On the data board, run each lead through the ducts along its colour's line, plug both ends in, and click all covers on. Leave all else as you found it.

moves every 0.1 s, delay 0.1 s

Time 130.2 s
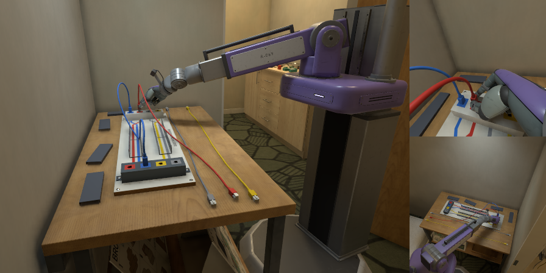C521 R426570541430569483475499597000t515538621i516561622m507532570r492529564l483531556e495532519

R500502500
R500502501
hold
R501502501
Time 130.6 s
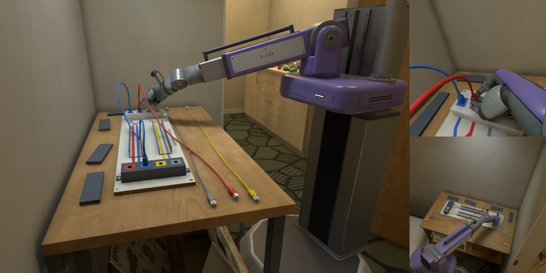C521 R426571541429569483475499597000t516538621i516561622m507532570r492529564l483531556e495533520

hold
R500502500499500500500
R499502500
R500502500499500499500
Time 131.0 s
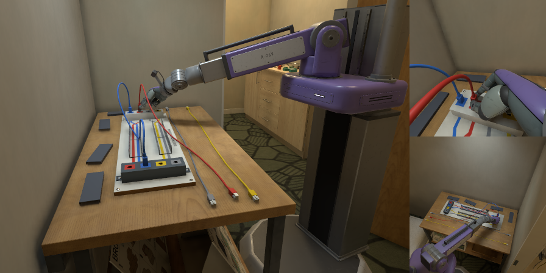C521 R427571541429569483475499597000t516538621i516561622m507532570r492529564l483531556e495533520

R500503500499500499500
hold
R500503500499500500500
hold
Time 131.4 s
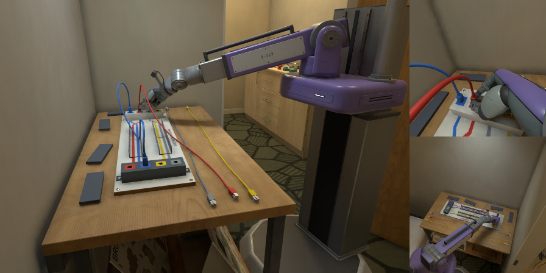C521 R427572541430569482475501597000t516538621i516561622m507532570r492529564l483531556e495533520

hold
hold
R500500500
hold
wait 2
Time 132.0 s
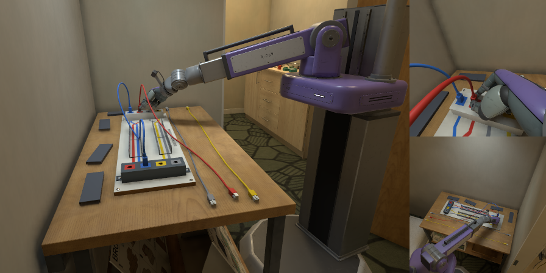C521 R427572541430569481475501597000t516538621i516561622m507532570r492529564l483531556e495533520

hold
Rt501519491
R499501499501500500500t502526487i505473490l501500501
R499502499502500500500t502528485i505471488
R499505499502500500500t503528485
R500508499
R499510500
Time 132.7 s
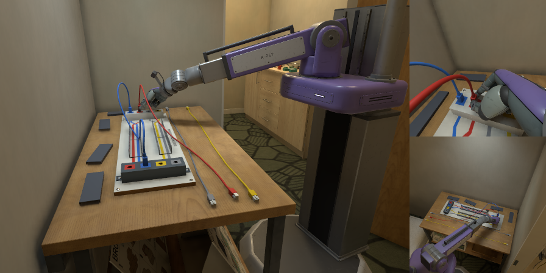C521 R427572541430569483475499597000t516539621i517561622m507532570r492529564l483531556e495534520

R499511500
R498511500
R498510500
Rt501527486i504470487
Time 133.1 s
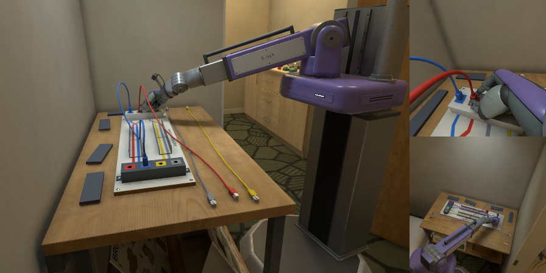C521 R427574541429568483475499597000t518539621i518562622m507532570r492529564l483531556e495536520

R498509500
hold
hold
R498505500t500520491i503477492
R498501500t500507497i501492498r500500499
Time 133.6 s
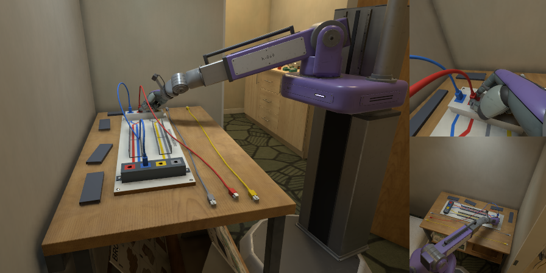C521 R427575541429568483475498597000t519539621i517562622m507532570r492529564l483531556e495536520

R498499500t500499500i501500500r500500501l500500501
R499499500i501501500r499500500l499500500
R499499500500500500500r500500499l500500499
Rt501500500i500501500r500500499l501500500
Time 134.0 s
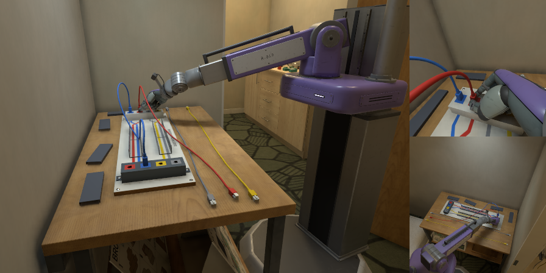C521 R427574541430569483475499597000t519537621i517563622m507532570r492529565l482531557e495535519

Rl501500500
R501498500
R505496501t500501499i500499500
R510492502t500501499i500499500
